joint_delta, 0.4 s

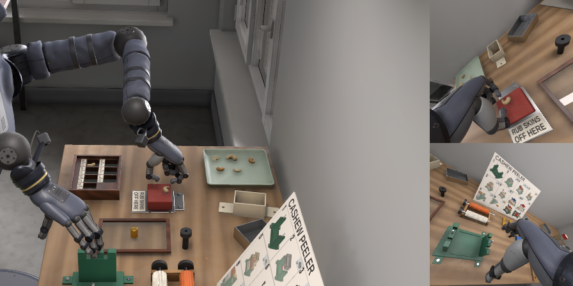R joints 63 70 -27 107 73 -96 25, 503 -404 215, 0 0 -100, 100 0 0, 96, tips 15 -12 123, 21 106 124, 4 106 125, -13 107 122, -28 104 102. L joints 103 27 -105 101 71 -80 95, 557 79 54, -14 -5 -99, -94 -30 15, 15, tips 17 -26 106, 17 -69 107, 6 -44 74, -10 -41 65, -22 -40 58. Torso joints 554. Base. Camera 988 -1451 1121, -17 85 -51, 97 23 6

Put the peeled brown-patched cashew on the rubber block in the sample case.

L523509487561426478560499t500500500i500501500m500500500r500500501l500501501 B500500500
